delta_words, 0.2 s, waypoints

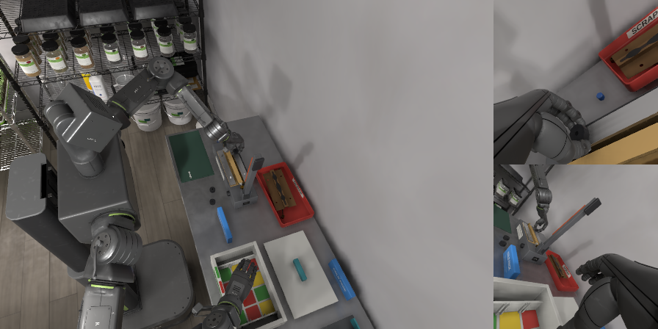R 41 936 268, 17 89 42, 34 -45 83, 81, tips 13 -11 103, 18 89 104, 3 89 105, -11 90 102, -24 88 86. L 22 1044 844, -2 100 -1, -85 -2 -53, 16, tips 13 -24 104, 20 -53 105, 5 -54 105, -9 -34 49, -18 -35 44. Base. Camera 1978, 5 80 59, 100 -7 0

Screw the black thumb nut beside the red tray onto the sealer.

R right 0t500500500i500500500m500500500r500500500l500500500 L left 2 away 2 cw 32 tipright 1 close 15t501479492i498512496m500513495r500499499l500499499
